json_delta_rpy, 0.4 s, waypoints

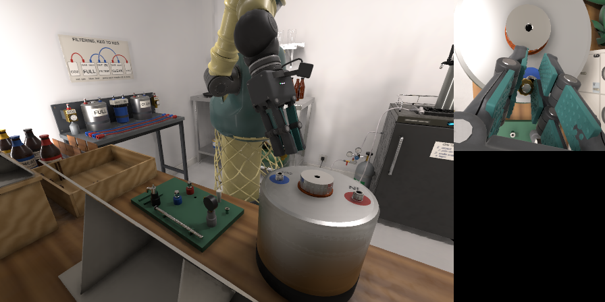R 802 -283 1071, 41 16 -90, 37 -93 0, 16. Camera 1137 -520 1219, -88 28 -38, 31 95 -1

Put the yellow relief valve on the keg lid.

{"arm": {"position": {"x": 59.2, "y": 38.4, "z": 5.4}, "rotation": {"roll": -0.2, "pitch": -0.5, "yaw": 0.5}, "grip": 0.07}}
